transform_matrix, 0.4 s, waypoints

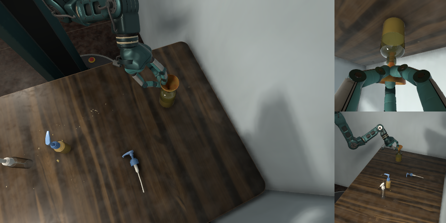R 566 -112 144, 68 0 -73, 30 91 28, 0, tips 0 -8 152, 6 4 151, -8 5 152. Camera 662 -399 685, -6 34 -94, 93 36 7
matrix: -0.667 0.295 0.685 0.566 0.406 0.914 0.001 -0.112 -0.625 0.278 -0.729 0.144; gripper: 0.000; thumb: 0.000 -0.008 0.152; index: 0.006 0.004 0.151; middle: -0.008 0.005 0.152

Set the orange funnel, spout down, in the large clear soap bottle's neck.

matrix: -0.667 0.295 0.684 0.566 0.406 0.914 0.001 -0.112 -0.625 0.278 -0.729 0.140; thumb: 0.000 -0.006 0.151; index: 0.002 0.002 0.148; middle: -0.005 0.003 0.150
